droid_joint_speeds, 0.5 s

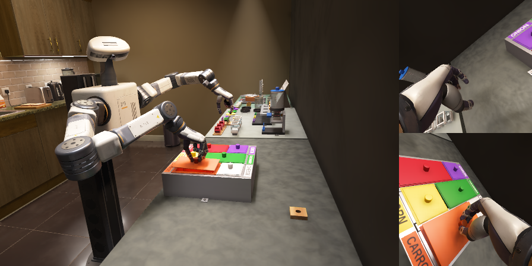R joints 71 57 -67 127 63 -72 39, 484 -153 916, 0 1 -100, 87 49 1, 12, tips 15 32 124, 23 58 125, 6 58 125, -10 42 56, -22 42 51. L joints 132 76 -123 116 78 -64 41, 521 358 993, 0 0 -100, -100 1 0, 29, tips 11 -14 124, 21 -72 125, 6 -44 74, -9 -40 66, -22 -39 60. Torso joints 605. Base. Camera 760 -1043 1282, -26 92 -27, 96 26 -6

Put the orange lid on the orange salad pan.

[0.01, 0.04, -0.09, 0.03, -0.09, 0.10, -0.04, 1.00, 0.000, 0.000, 0.000, 0.000, 0.000, 0.000, 0.000, -0.003, -0.001, -0.001, 0.002, -0.001, 0.000, 0.000, 0.000, 0.00, 0.00, 0.00, 0.00, 0.00, 0.00, 0.00, 0.70, 0.000, 0.000, 0.000, 0.000, 0.000, 0.000, 0.000, 0.000, 0.000, 0.000, 0.000, 0.000, 0.000, 0.000, 0.000, -0.001, 0.000, 0.000, 0.000]
